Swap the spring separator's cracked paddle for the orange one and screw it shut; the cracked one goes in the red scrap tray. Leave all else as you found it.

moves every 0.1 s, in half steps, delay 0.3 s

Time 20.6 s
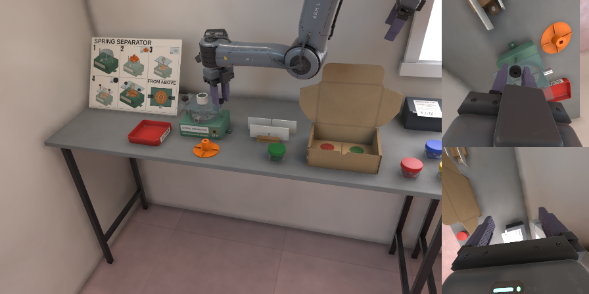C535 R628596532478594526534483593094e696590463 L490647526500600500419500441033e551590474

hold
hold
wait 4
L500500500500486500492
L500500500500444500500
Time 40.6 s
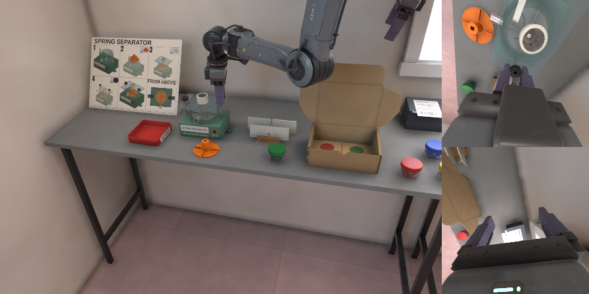C535 R628596533478594526534483592094e696590463 L490646526500600500497500600025e551591462

L498498499500392500500
L498498499500392500500
L498498499500392500500e485498504
L500498500500392500500e496500500
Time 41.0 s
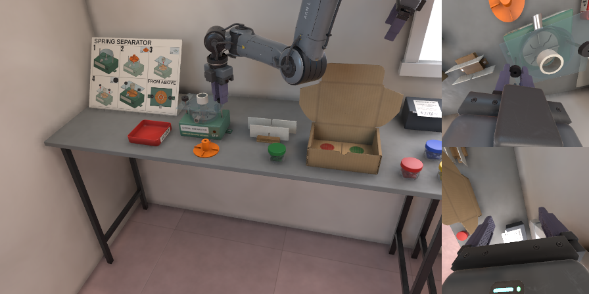C535 R628596533478594526534483592094e696590463 L490646526500600500424500565025e547590464

L500500500500394500500e498500499
L500500500500394500500e501500498
L500500500500392500500e501500498
L500498500500406500500
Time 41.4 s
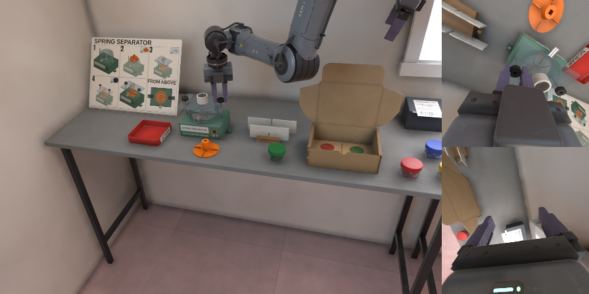C535 R628596532478594526534483593094e696590463 L490646526500600500401500488025e543590465

L500498500500448500500
L500498500500484500500
hold
hold
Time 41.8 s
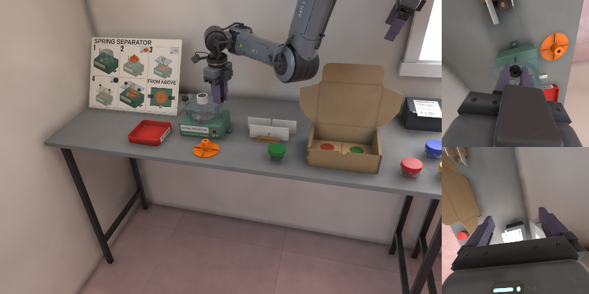C535 R628596532478594526534483593094e696591463 L490646526500600500433500426025e543590465

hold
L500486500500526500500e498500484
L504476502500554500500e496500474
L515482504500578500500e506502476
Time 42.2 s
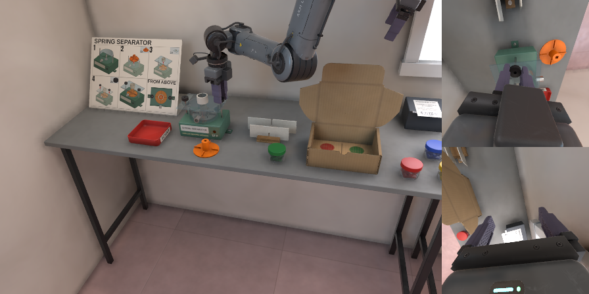C535 R628596532478594526534483592094e696591463 L490645526500600500444500417025e542590465

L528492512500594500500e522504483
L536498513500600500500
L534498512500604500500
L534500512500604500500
